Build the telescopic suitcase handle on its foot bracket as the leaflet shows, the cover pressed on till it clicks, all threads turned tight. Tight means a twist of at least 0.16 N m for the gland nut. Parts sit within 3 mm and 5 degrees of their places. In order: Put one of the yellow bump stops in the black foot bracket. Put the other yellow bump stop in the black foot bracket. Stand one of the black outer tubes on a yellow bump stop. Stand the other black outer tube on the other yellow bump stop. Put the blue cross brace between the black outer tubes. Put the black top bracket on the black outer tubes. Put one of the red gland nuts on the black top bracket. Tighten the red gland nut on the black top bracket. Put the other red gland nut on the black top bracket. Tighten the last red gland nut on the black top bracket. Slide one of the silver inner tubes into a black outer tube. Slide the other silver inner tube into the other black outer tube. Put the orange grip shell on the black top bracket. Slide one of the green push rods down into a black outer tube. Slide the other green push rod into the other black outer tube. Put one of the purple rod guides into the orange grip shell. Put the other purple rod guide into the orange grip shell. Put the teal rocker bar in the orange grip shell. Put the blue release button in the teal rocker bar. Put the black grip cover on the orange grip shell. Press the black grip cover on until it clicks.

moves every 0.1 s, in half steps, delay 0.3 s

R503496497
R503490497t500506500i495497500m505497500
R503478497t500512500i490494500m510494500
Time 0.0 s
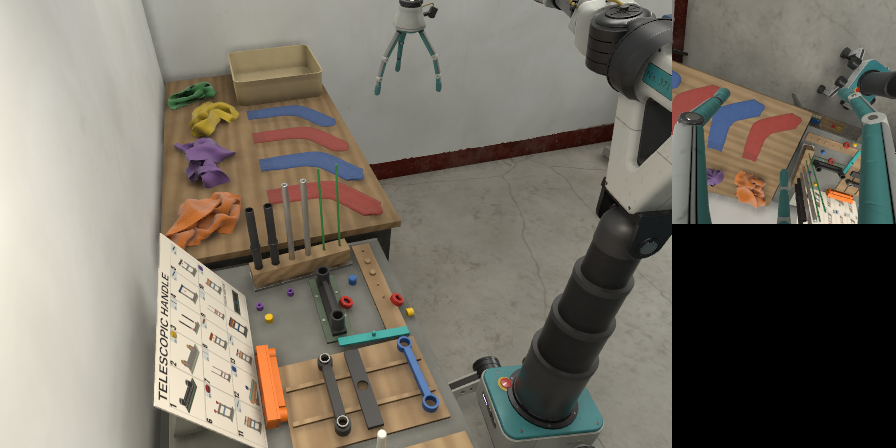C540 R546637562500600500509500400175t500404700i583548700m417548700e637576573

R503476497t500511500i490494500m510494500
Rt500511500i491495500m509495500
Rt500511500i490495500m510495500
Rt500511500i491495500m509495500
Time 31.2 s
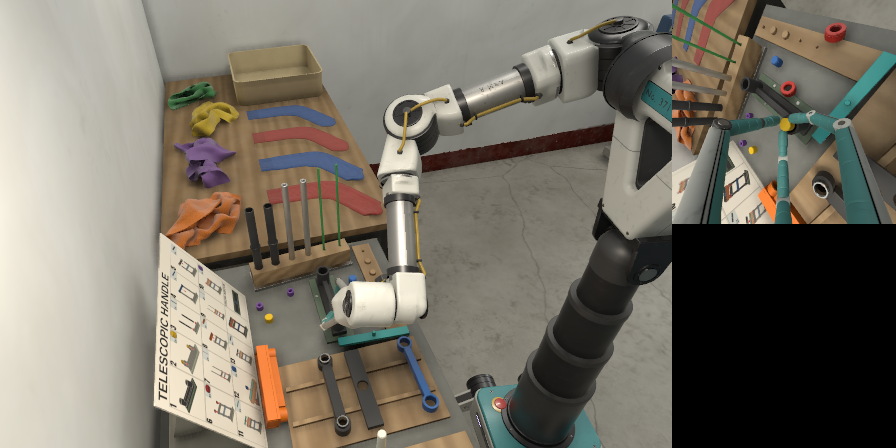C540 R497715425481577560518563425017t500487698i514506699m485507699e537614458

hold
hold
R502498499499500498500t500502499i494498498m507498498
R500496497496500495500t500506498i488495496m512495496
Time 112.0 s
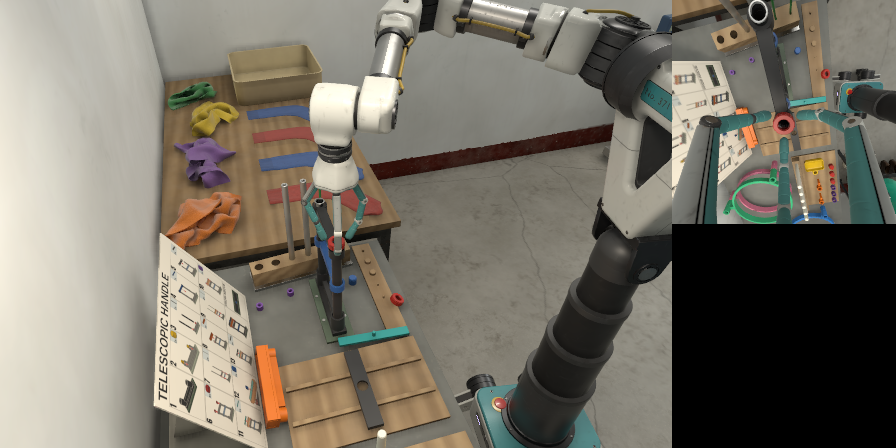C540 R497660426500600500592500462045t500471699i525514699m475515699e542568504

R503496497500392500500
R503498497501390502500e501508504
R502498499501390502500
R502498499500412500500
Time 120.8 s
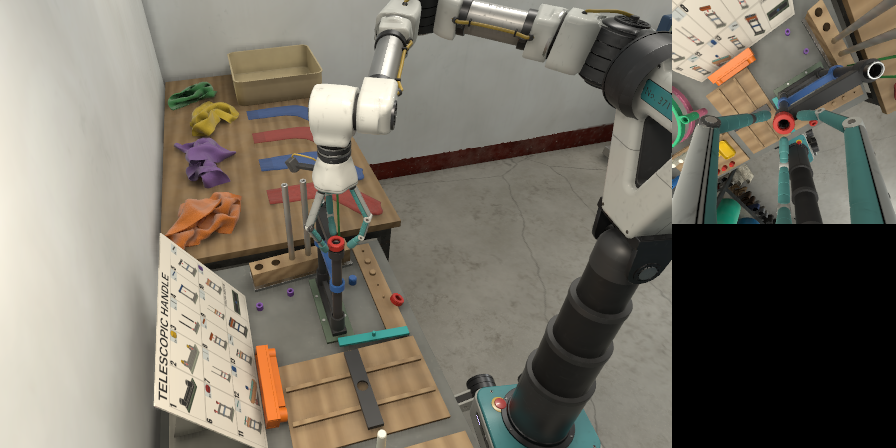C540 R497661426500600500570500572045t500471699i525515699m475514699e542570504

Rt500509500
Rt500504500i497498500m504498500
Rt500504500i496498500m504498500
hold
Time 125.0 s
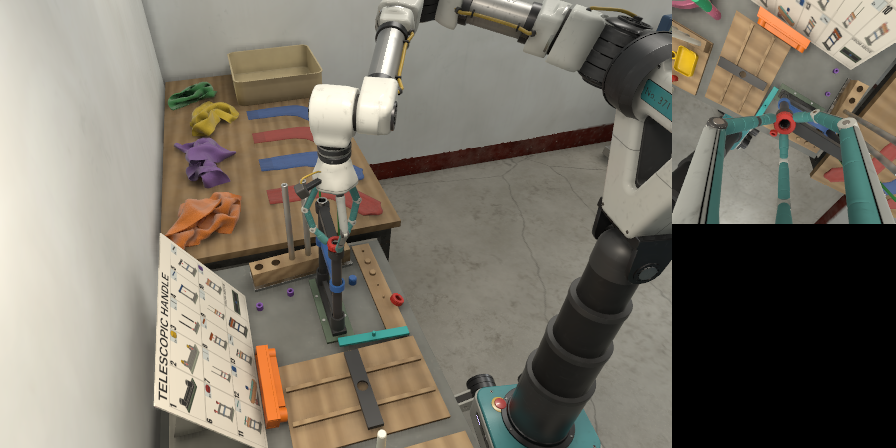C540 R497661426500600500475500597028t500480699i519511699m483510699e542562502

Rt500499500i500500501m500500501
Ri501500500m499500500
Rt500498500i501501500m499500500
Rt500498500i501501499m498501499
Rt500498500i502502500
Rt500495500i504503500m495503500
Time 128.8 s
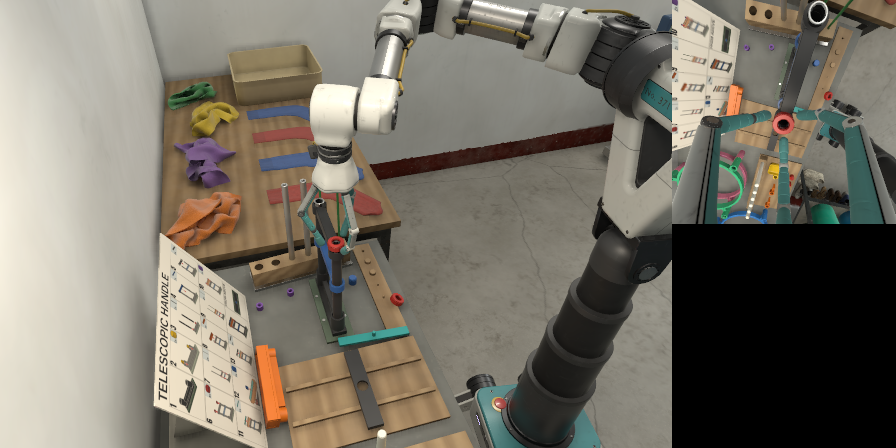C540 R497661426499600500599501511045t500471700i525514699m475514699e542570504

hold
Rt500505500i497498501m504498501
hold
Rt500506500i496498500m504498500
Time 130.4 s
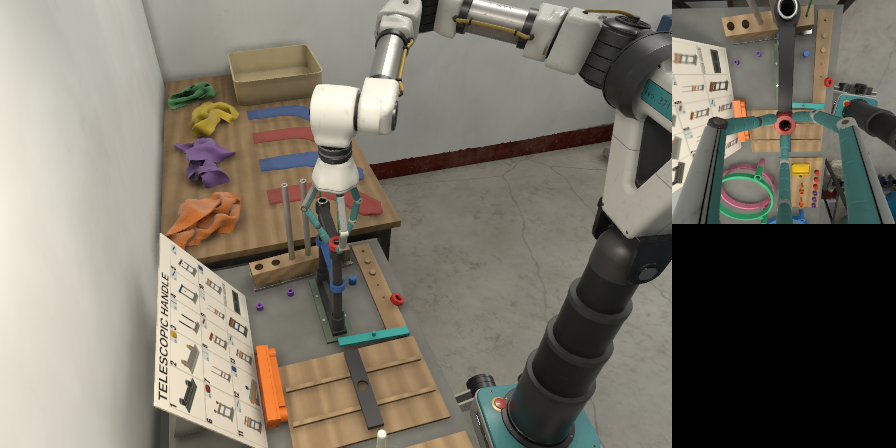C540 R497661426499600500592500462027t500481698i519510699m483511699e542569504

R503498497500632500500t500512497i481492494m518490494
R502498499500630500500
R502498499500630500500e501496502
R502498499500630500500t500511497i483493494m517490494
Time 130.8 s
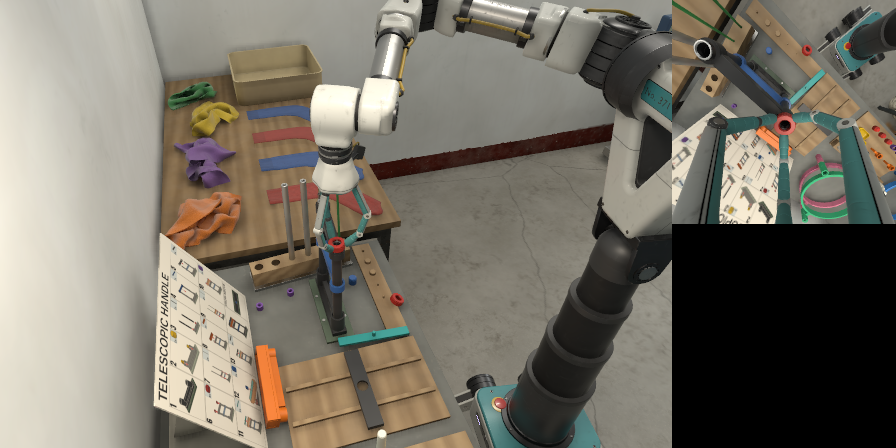C540 R497661426499600500535500406027t500481698i518510699m482510699e542568504

R503498497500632500500t500509498i484494495m515491495e500490497
R503498497500632500500t500508498i485494495m514491495
R502498499500632500500i485495496
R502498499500632500500t500508498i486495496m513492496e501496502
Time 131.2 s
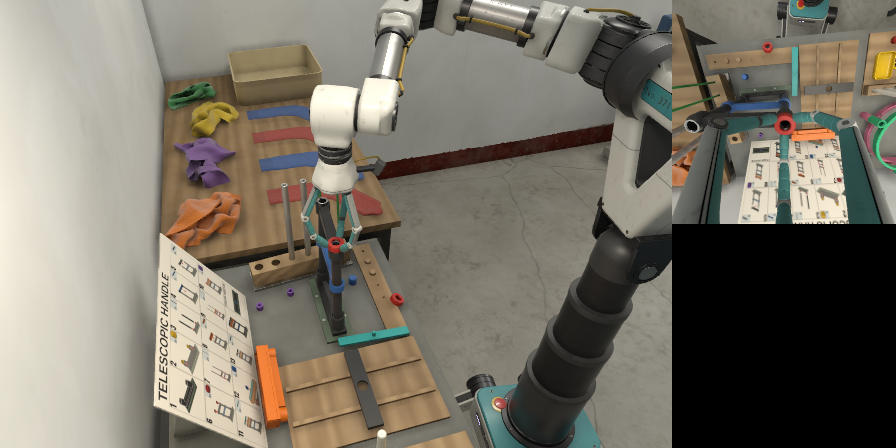C540 R497661426500600500456500410028t500482698i518511699m482511699e542567503

R502498499498630501500t500507498i487496496m512493496
R503498497498630501500e503494503
R504498499500630500500t500506498i488496496
R504498499500632500500e502490499
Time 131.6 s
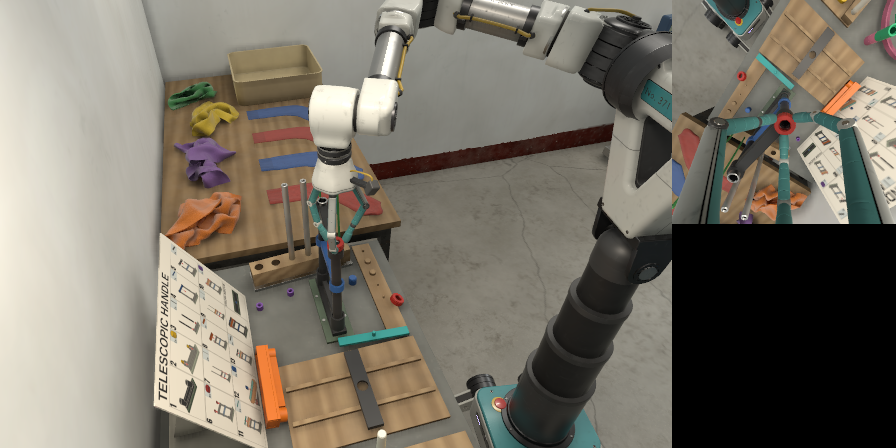C540 R497661426500600501404500472028t500481699i518511699m482511699e542566502

R502498499500632500500t500507498i487496496
R500498497498632501500t500509498i485495496m515492495
R502498499498632501500t500510497i483494495m516491494e500492497
R502498499500606500500
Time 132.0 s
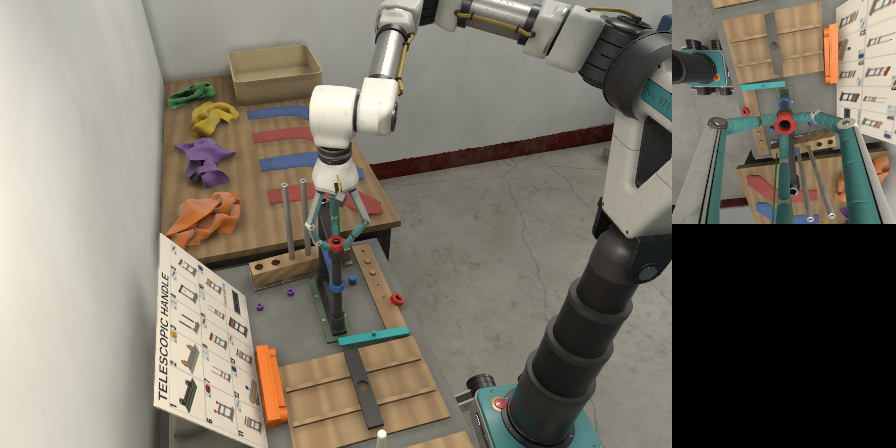C540 R497661426500600500414500550028t500481699i518511699m482511699e542564502

R503498497500562500500t500509498i484494495m515491495
R503498497t500508498m515492495
hold
Ri485495496m514492495
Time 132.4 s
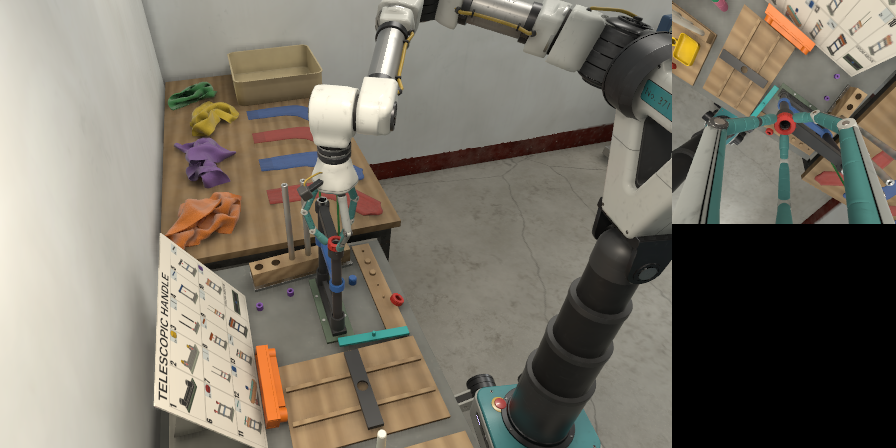C540 R497661426500600500470500595028t500482698i518511699m482511699e542562502

Rt500507498i486496496
Rt500504499i493498498m507496498
Rt500500501i500499500m501500500
Rt500499500i501500500m499500500
Rt500499500i501501500m499501500
Rt500498500i501501500m498501500
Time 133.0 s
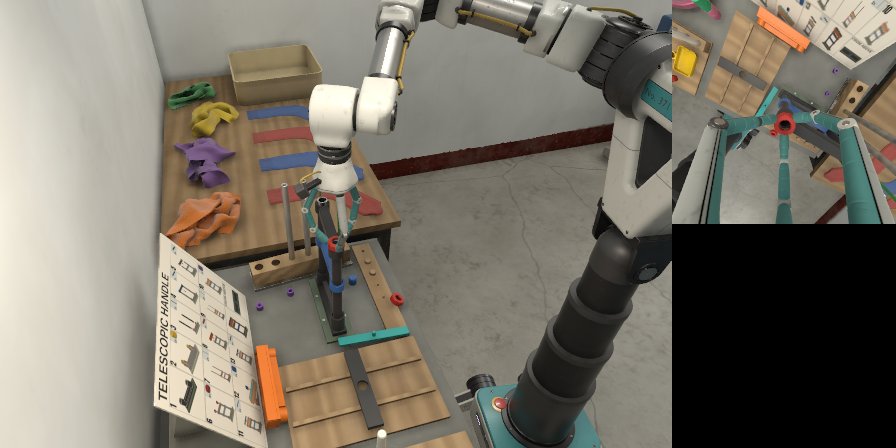C540 R497661426500600500475500597028t500481699i518511699m482511699e542562502

Rt500497500i502502500m498501500
Rt500493500i505503500m495502500
Rt500493500i504502500
hold
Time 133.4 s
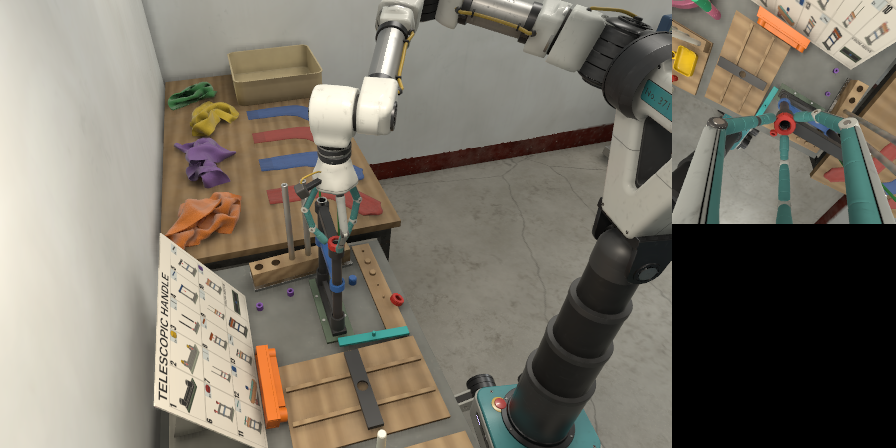C540 R497661426500600500475500597034t500479699i521512699m479513700e542562502

hold
R503498497500478500500
R503498497500436500500
R503498497501398502500e500508503
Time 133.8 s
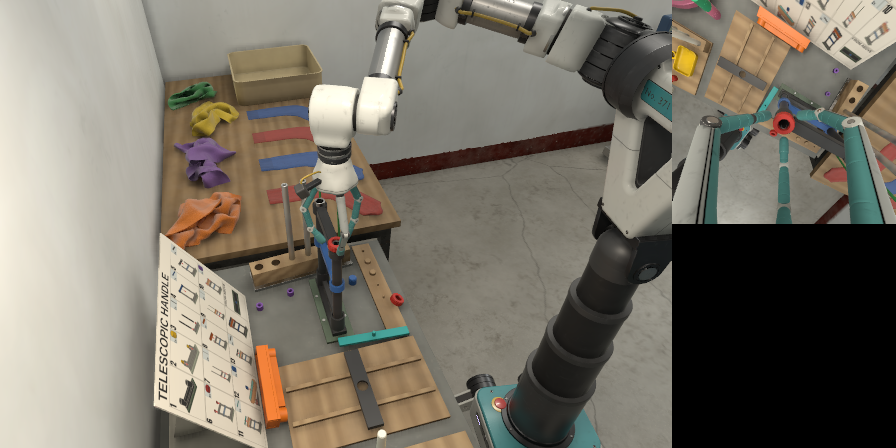C540 R497661426500600500475500597045t500471699i525514699m475514700e542562502

R502498499501380502500
R502498499501376502500
R503498497502374499500e498510501
R503498497502374499500
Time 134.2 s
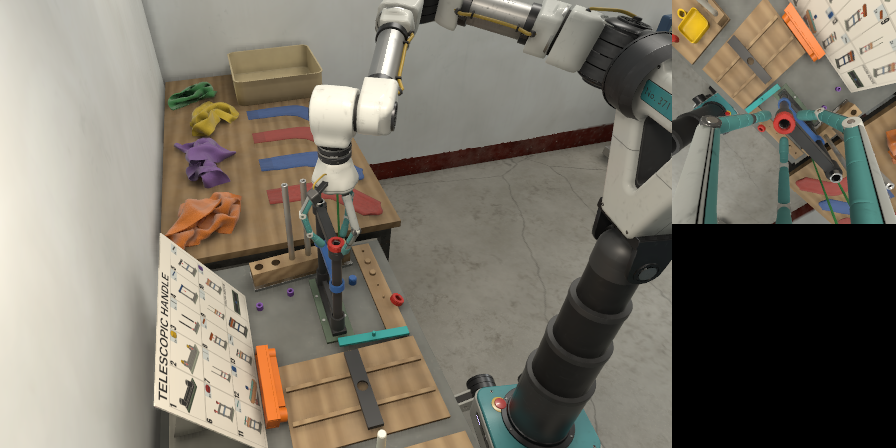C540 R497661426500600500437500578045t500471699i525514699m475515700e542563502

R503496497500374500500
R502498499500374500500e500508503
R503498500500374500500
R502498499500374500500
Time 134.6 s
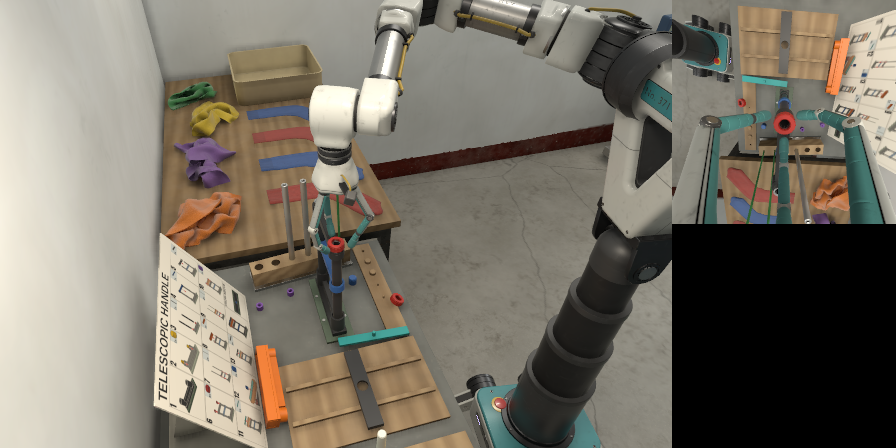C540 R497661426500600500401500511045t500471699i525514699m475515700e542564502

R503498497500374500500e500508503
R503498497501374502500
R503496497501374502500
R503498497501374502500e501508504
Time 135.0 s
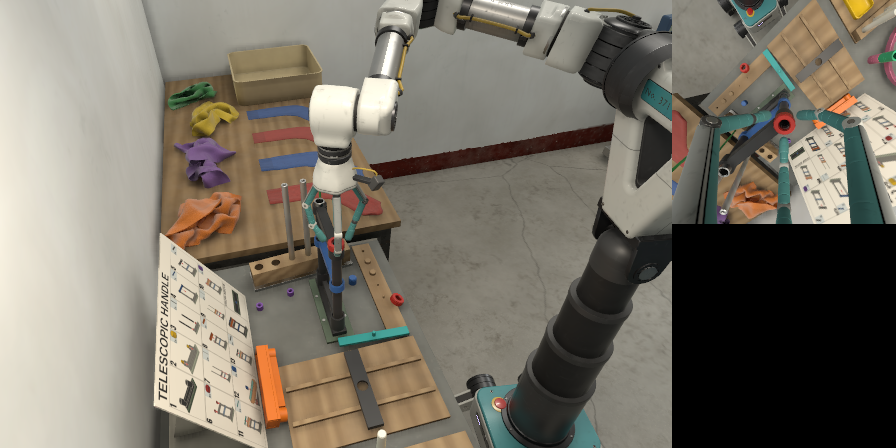C540 R497661426500600500423500437045t500471699i525514699m475515700e542566503

R502498499502376499500
R503498497502376499500
R503498497500374500500e501508504
R503498497500374500500
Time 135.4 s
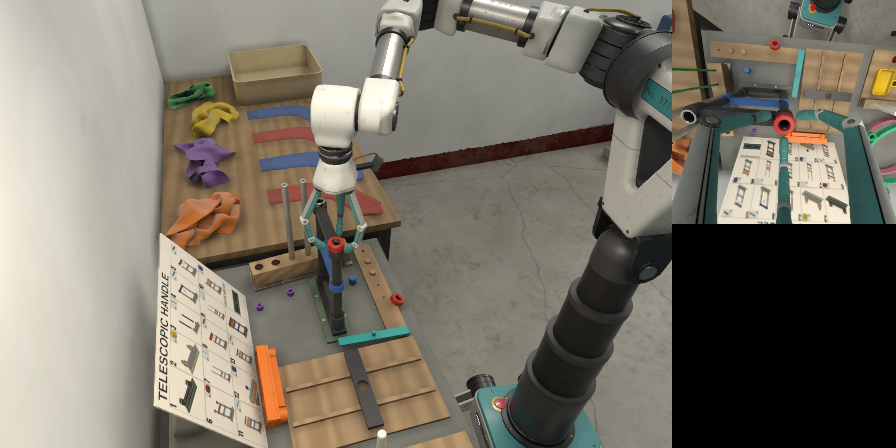C540 R497661426499600500490500400045t500471699i525514699m475515700e542567503

R502496499500374500500
R503498497501374502500e500502500
R502498499501374502500
R503498497500374500500
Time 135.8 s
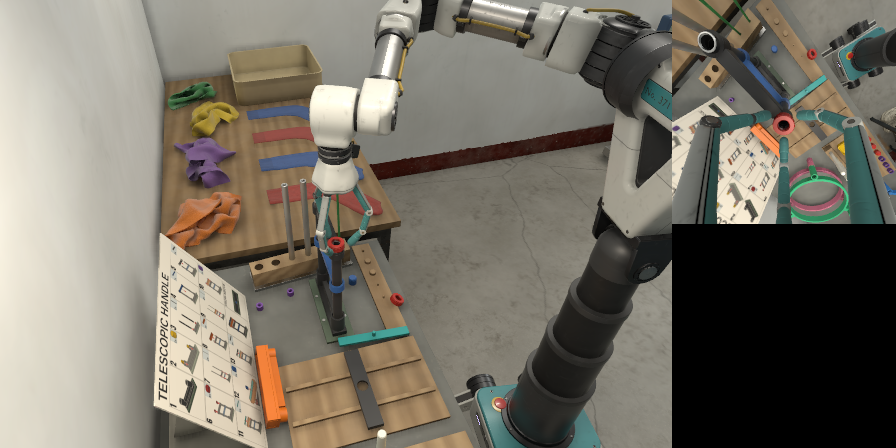C540 R497661426500600500563500423045t500471699i525514699m475515700e542568504

R503496497500374500500
R502498499500398500500e501506504
R502498499500440500500
hold
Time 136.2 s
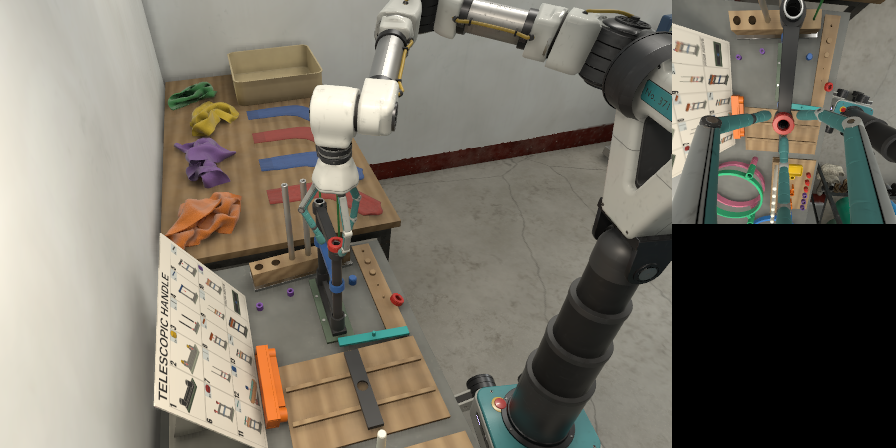C540 R497661426500600500600500491045t500471699i525514699m475515700e542569504

hold
R503498497t500504500i496498500m505497500
hold
Rt500504500i496498500m505497500
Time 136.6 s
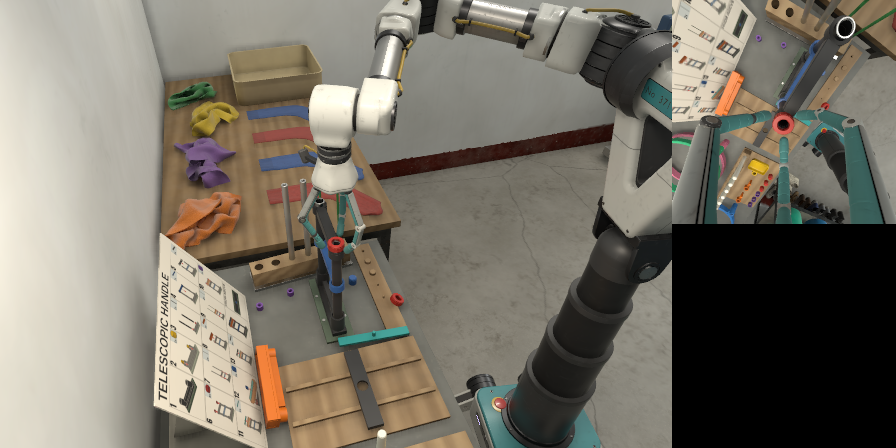C540 R497661426500600500596500527045t500471699i525514699m475515700e542570504

Rt500504500i496497500m504498500
Rt500500501i500499500m501500500
Rt500505499i494496498m507496498
Rt500509497i488494496m513492495
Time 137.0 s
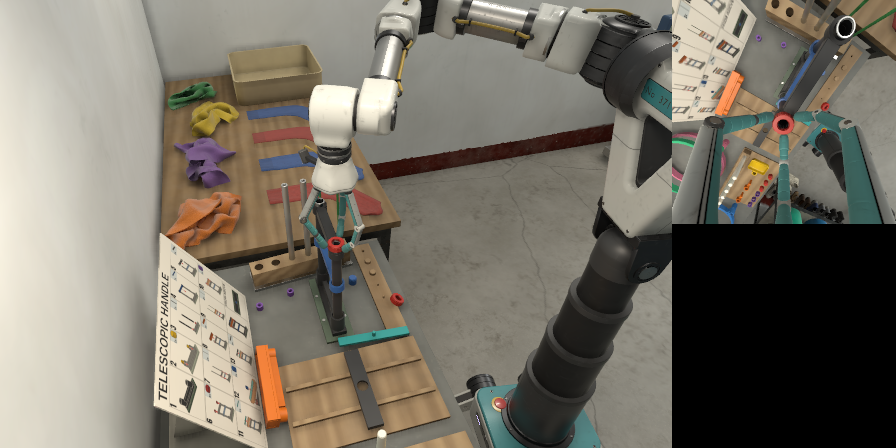C540 R497661426500600500596500527034t500476699i520512699m480511700e542570504

Rt500507498i491495498m509494497
R503498497501522502500t500508498i491495498m510494497
R503498497501562502500t500509498i489494497m512492496
R503498497500598500500t500510498i487493496m513491496e501498502
R502498499500616500500
R502498499500622500500t500510497e503496503
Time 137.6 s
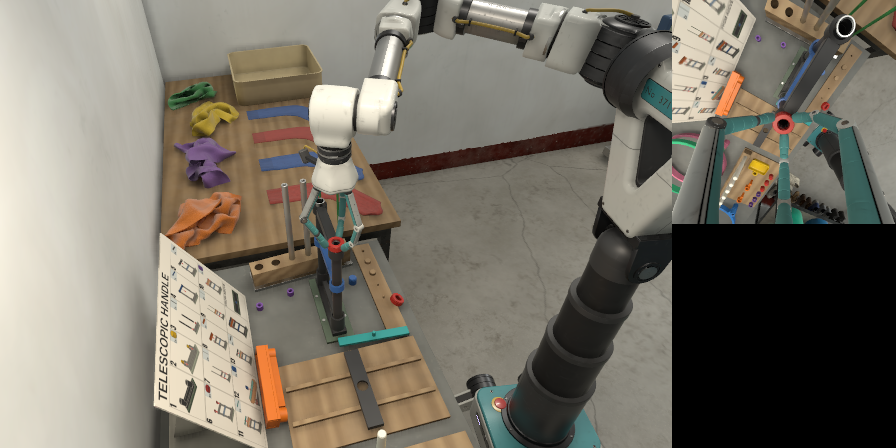C540 R497661426500600500597500523029t500478699i518510699m483511699e542570504

R502498499500622500500t500509497i488494496m511491496
R503498497500622500500t500508497i489495496m510492496e501496502
R503498497500622500500t500508498
R503498497500622500500t500509498i488495496m512491496e501494502
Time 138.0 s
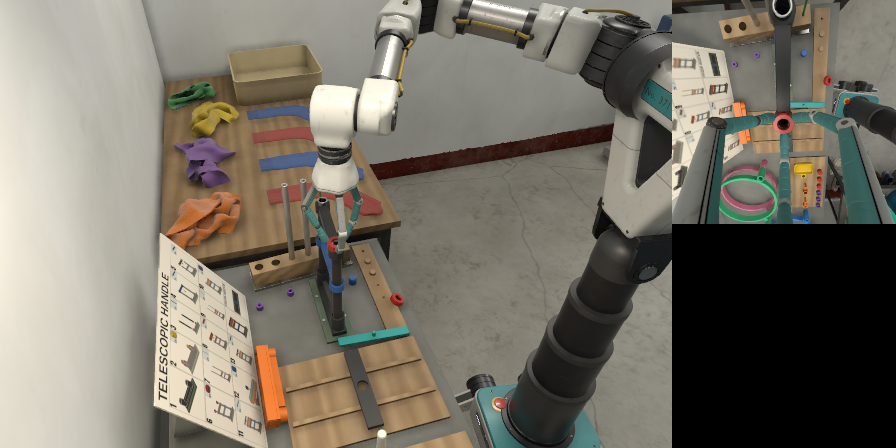C540 R497661426500600500591500459028t500479699i518509699m483511699e542569504

R503498497500622500500i487494496
R502498499500622500500t500510497e500490497
R502498499500622500500
R502498499500622500500m512490495
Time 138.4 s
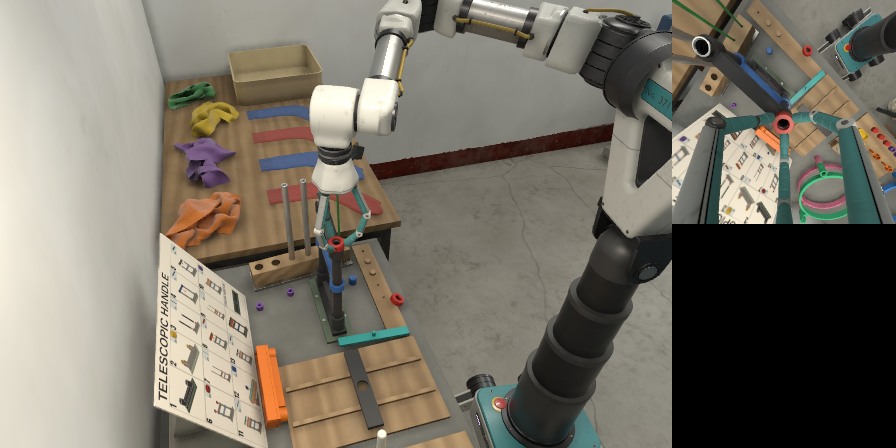C540 R497661426500600500537500407028t500478699i518509699m483510699e542568504

R503498497500622500500
R503498497500622500500e501498502
R503498497500622500500
R503498497500622500500e500490497
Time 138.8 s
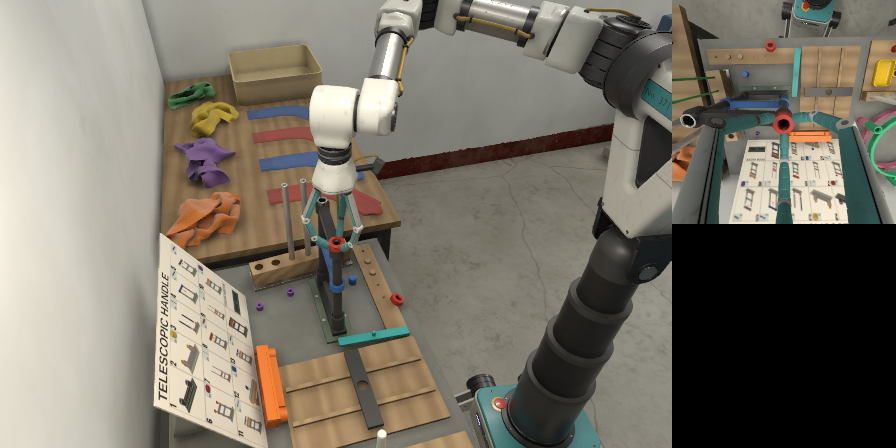C540 R497661426500600500463500407028t500478699i517509699m483510699e542567503

R502498499500622500500t500510497i486494495m513490495
R502498499500600500500t500511497m513489495
R503498500500560500500i485493495m514489495
R504498499t500512497i483494494m514487494
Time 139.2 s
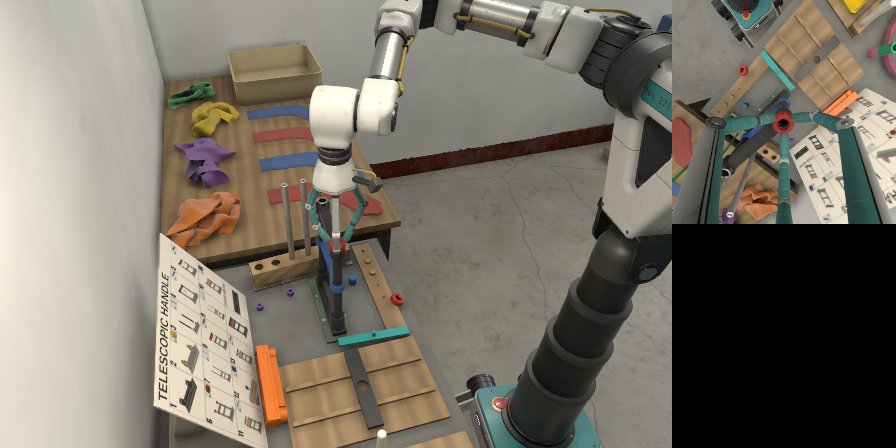C540 R497661426500600500409500459028t500478699i517509699m483510699e542566503

Rt500513496i480494493m515485493
Rt500514496i479495493m515484493
hold
Ri479495493m514483493
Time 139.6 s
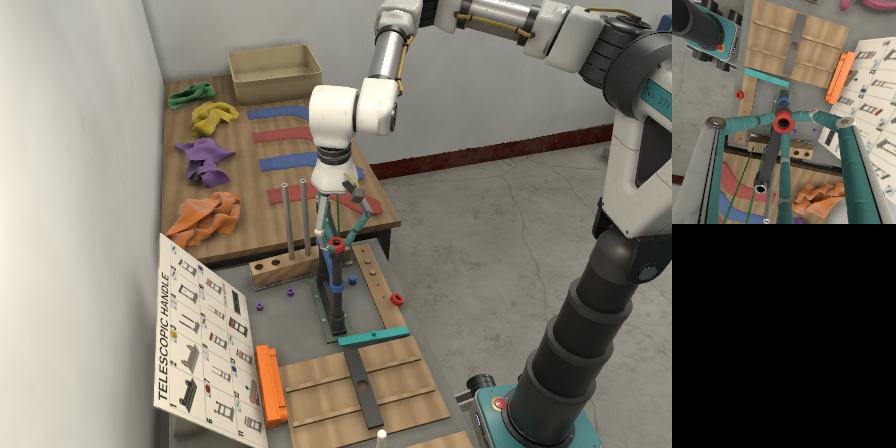C540 R497661426500600500400500502028t500479699i519508699m485512699e542565503

hold
hold
R504500499
Ri479496493m514482493
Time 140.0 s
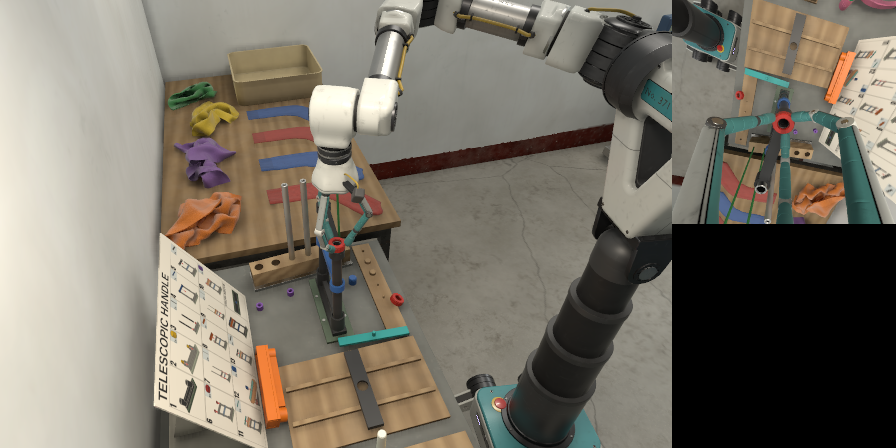C540 R497661426500600500400500502028t500479699i518508699m485511699e542565503

hold
hold
R502500499500526500500
R502500499500546500500e501498502
R503500497500542500500
